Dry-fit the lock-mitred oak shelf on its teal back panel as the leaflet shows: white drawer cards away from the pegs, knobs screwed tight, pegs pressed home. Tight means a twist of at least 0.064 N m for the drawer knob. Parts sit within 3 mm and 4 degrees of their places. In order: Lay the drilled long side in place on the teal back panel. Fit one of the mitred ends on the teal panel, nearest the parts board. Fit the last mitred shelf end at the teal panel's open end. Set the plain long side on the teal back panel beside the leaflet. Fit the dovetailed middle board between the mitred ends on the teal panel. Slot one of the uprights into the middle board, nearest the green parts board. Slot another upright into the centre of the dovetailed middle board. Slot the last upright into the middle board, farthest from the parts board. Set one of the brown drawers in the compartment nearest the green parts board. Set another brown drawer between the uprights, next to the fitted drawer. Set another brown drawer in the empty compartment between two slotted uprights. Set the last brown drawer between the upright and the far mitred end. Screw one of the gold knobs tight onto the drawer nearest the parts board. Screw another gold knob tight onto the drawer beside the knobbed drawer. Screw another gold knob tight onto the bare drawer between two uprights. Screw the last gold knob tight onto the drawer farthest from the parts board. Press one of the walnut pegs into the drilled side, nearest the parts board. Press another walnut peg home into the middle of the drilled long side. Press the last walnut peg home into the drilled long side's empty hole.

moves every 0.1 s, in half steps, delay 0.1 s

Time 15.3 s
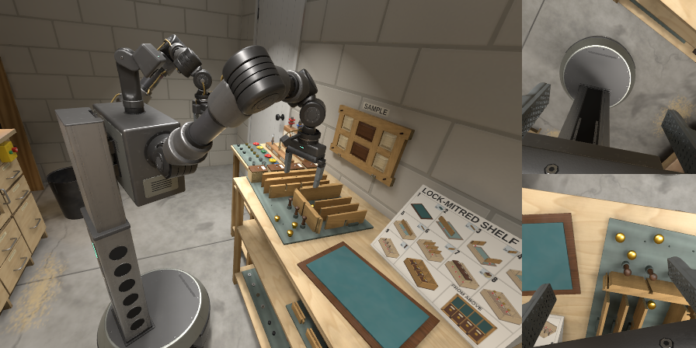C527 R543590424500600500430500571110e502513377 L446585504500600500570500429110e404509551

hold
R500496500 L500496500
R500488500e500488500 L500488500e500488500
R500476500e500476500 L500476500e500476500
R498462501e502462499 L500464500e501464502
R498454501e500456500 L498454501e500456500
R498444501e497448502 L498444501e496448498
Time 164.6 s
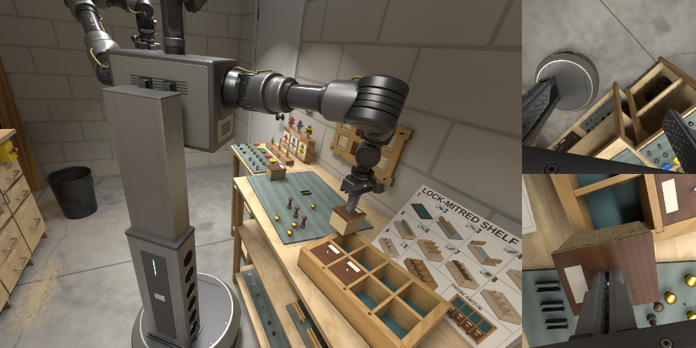C527 R592618421500600500413500451004e565519379 L363537575500600500557500582110e321467530

R506494379499496498500e435480452
R503496378500496500500e440486460
R503494378500496500500e445486467
R503492378500496500500e451484473
R501494379497496499500e456486477
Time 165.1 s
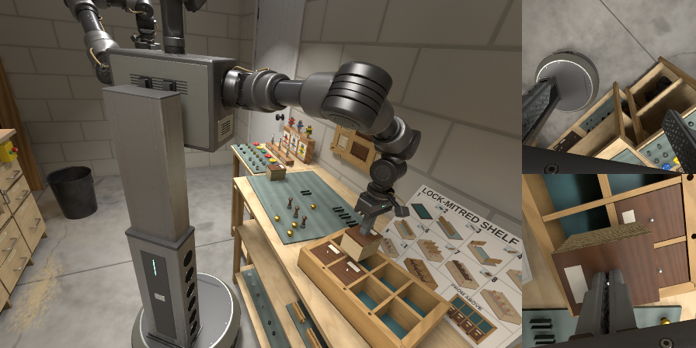C527 R593616392500600500415500448004e550514367 L363537575500600500557500582110e321467530

R499494386497496499500
R499496400
R498504417500498500500
R499512436500498500500
R498524461
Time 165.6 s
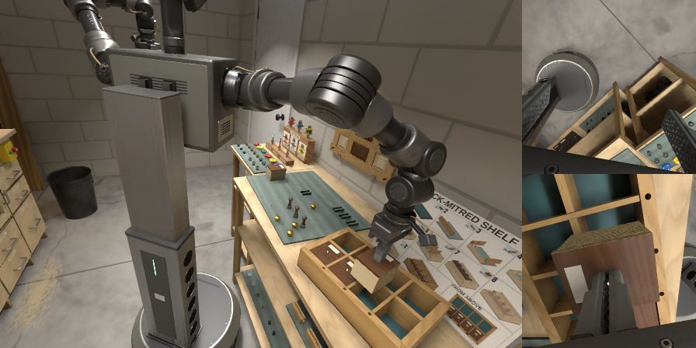C527 R593616367500600500416500445004e542512363 L363537575500600500557500582110e321467530

R498534479
R501534497
hold
hold
R500498500
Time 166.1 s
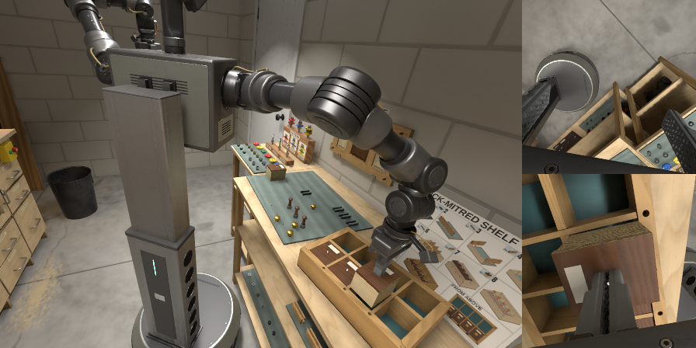C527 R593623363500600500417500445004e543517363 L364537575500600500557500582110e321467530

hold
R499500498500498500500
hold
R500502500500498500500
R501504502500498500500
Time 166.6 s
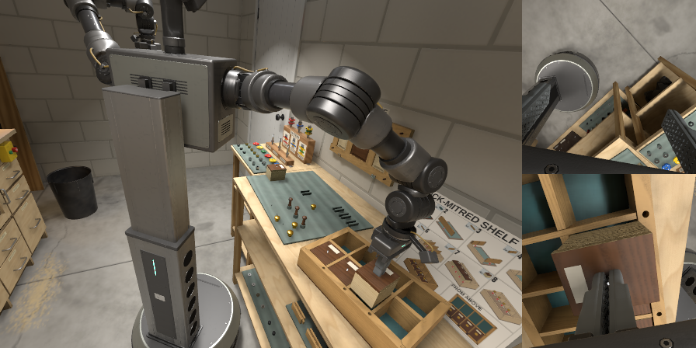C527 R593623363500600500417500444004e543517363 L363537575500600500557500582110e321467530

R499506503
R498508501
R500510500
R500510500
R500510500
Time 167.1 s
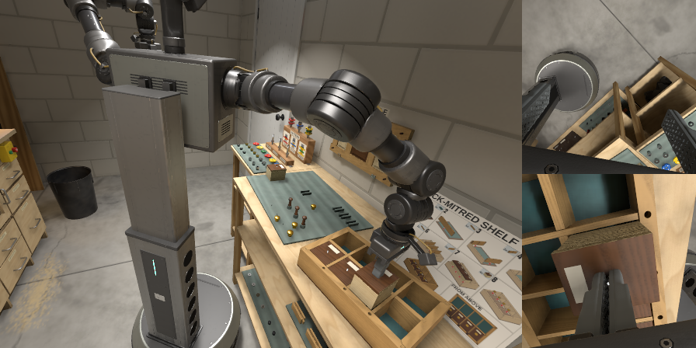C527 R593625363500600500417500443004e543518363 L363537575500600500557500582110e321467530

hold
hold
hold
R500516500
R500534500
R500550500
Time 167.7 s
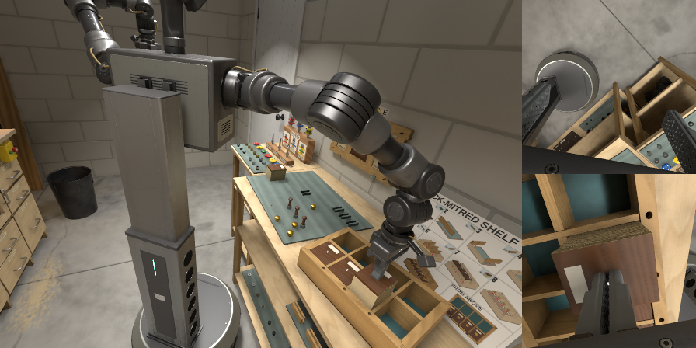C527 R593627363500600500417500444004e544520363 L363537575500600500557500582110e321467530

R500552500500498500500
R500548500
R500540500
R498532501
R498524501
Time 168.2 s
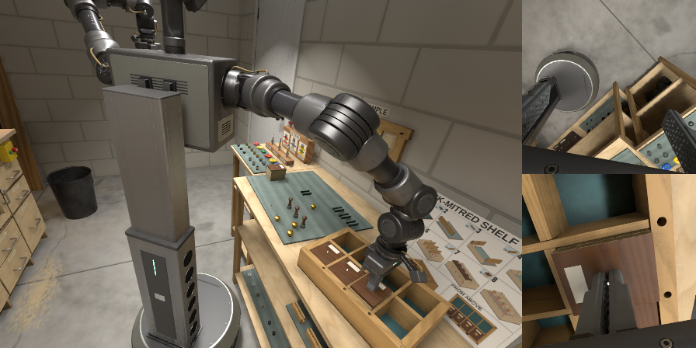C527 R593639363500600500418500443004e546529364 L364537575500600500557500582110e321467530

hold
R500504500
hold
hold
R500502500500500500514
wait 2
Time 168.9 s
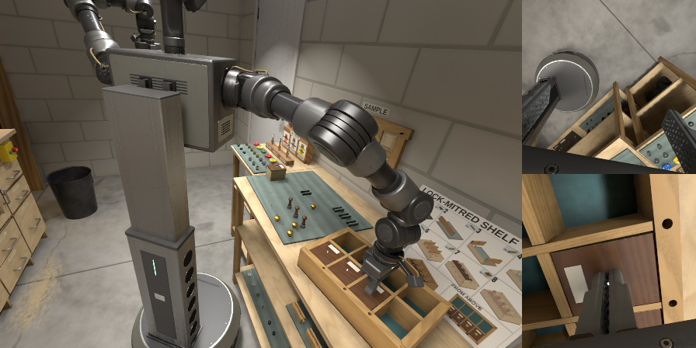C527 R593642363500600500418500443004e547531364 L363537575500600500557500582110e321467530

hold
R501490502
R501472502
R503456515e491472494
R505454540
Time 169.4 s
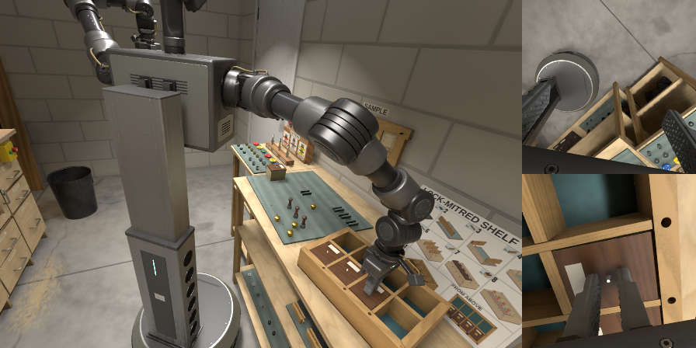C527 R593640363500600500418500443018e546529364 L364537575500600500557500582110e321467530

R509464568500502500500
R511478589500504500500
R513488607
R512496617500504500500
R510498620500504500500
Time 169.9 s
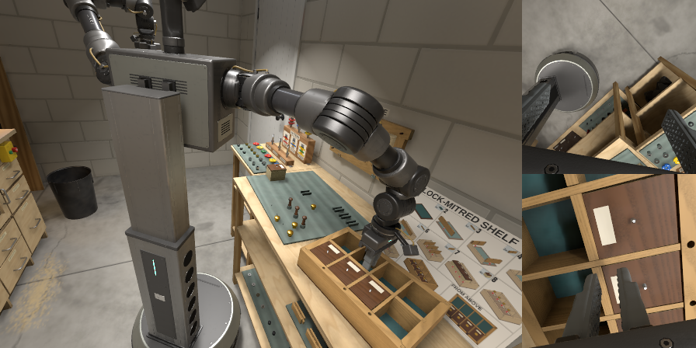C527 R595632380500600500417500444018e549525365 L363537575500600500557500582110e321467530

R507500623501504502500e548522533
R502500623501504502500
R498500624502504499500
R495500623502504499500
R492500623500506500500
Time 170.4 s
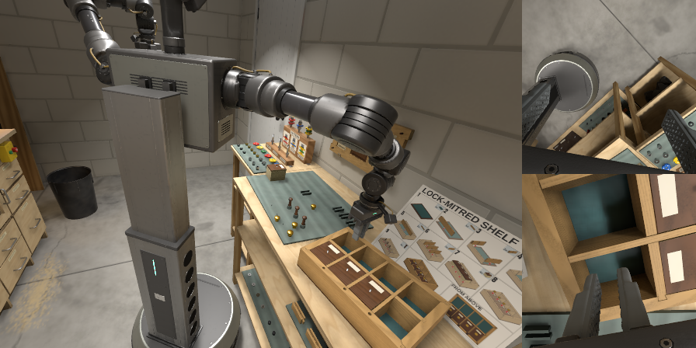C527 R597632407500600500415500447018e561529374 L363537575500600500557500582110e321467530

R491500621e564516563
R487500621501504502500e562522572
R482500622501504502500e561520577
R477500618500506500500
R475502618
